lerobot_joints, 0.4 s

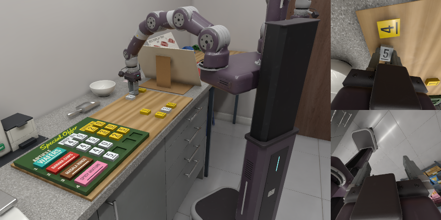R joints 82 -5 8 132 0 46 -82, 96 -431 1223, 0 0 -100, -1 -100 0, 94. L joints 17 63 23 52 1 42 -94, 546 340 943, 0 -1 -100, -97 -23 0, 33. Torso joints 872. Base. Camera -715 901 1493, 76 -47 -44, -53 -85 -2
{"right_j1.pos": 82.0, "right_j2.pos": -5.3, "right_j3.pos": 7.7, "right_j4.pos": 131.8, "right_j5.pos": 0.3, "right_j6.pos": 45.7, "right_j7.pos": -81.9, "right_grip.pos": 100, "left_j1.pos": 17.4, "left_j2.pos": 62.8, "left_j3.pos": 22.9, "left_j4.pos": 52.4, "left_j5.pos": 0.5, "left_j6.pos": 42.0, "left_j7.pos": -94.5, "left_grip.pos": 35, "t1.pos": 872.0, "forward.pos": 0.0, "left.pos": 0.0, "turn_left.pos": 0.0}

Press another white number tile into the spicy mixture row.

{"right_j1.pos": 82.1, "right_j2.pos": -5.2, "right_j3.pos": 7.7, "right_j4.pos": 131.8, "right_j5.pos": 0.4, "right_j6.pos": 45.7, "right_j7.pos": -82.0, "right_grip.pos": 100, "left_j1.pos": 17.6, "left_j2.pos": 58.7, "left_j3.pos": 23.3, "left_j4.pos": 55.0, "left_j5.pos": 0.5, "left_j6.pos": 43.0, "left_j7.pos": -94.6, "left_grip.pos": 1, "t1.pos": 872.0, "forward.pos": 0.0, "left.pos": 0.1, "turn_left.pos": 0.0}
